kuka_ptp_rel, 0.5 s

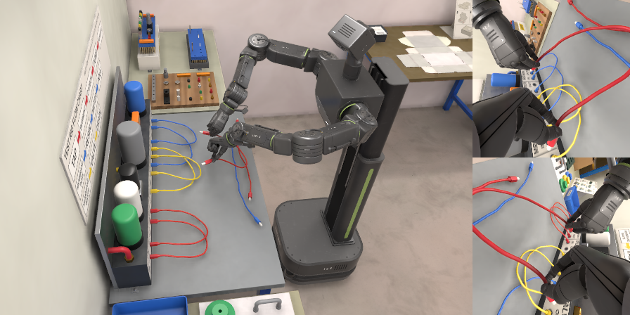R joints 97 31 -106 101 57 -47 3, 589 -42 166, 50 -28 -82, 33 94 -12, 0, tips 13 31 104, 15 47 105, 6 38 53, -9 36 47, -18 35 43. L joints 109 36 -122 102 66 -34 0, 597 112 167, 47 28 -83, -34 93 12, 0, tips 12 -30 105, 14 -45 106, 5 -38 53, -9 -36 47, -18 -35 43. Torso joints 711. Base. Camera 709 1252 1279, -13 -71 -69, -99 14 4

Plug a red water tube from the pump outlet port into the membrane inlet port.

R: PTP_REL {A1 -1.82, A2 -1.49, A3 0.93, A4 -3.38, A5 3.33, A6 7.29, A7 -7.00}
R: SET_thumb({thumb_x 0.2, thumb_y 2.9, thumb_z -1.0})
R: SET_index({index_x 0.3, index_y -2.4, index_z -1.0})
R: SET_middle({middle_x 0.0, middle_y -0.1, middle_z 2.3})
R: SET_ring({ring_x 0.1, ring_y -1.4, ring_z 2.5})
R: SET_little({little_x 0.0, little_y -1.0, little_z 3.5})
L: PTP_REL {A1 -1.05, A2 1.04, A3 -0.22, A4 -1.72, A5 10.99, A6 8.23, A7 -15.43}
L: GRIP(0.5)
L: SET_thumb({thumb_x -0.7, thumb_y 5.5, thumb_z 2.9})
L: SET_index({index_x -1.5, index_y -6.0, index_z 3.1})
